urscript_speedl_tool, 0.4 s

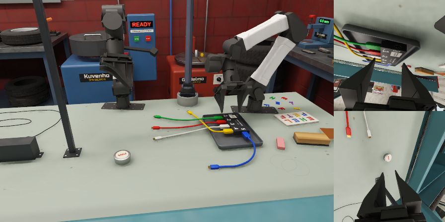R -126 282 748, 6 82 -56, 38 -54 -75, 29. L 251 438 861, 5 75 -66, 99 3 12, 70. Camera 493, -1 46 89, 100 1 0

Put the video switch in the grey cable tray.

speedl(in_tool([0.000, 0.000, 0.000, 0.00, 0.00, 0.00]), a=5) # right
rq_move(157) # right
speedl(in_tool([-0.030, -0.007, -0.090, -0.01, 0.00, 0.04]), a=5) # left
rq_move(20) # left
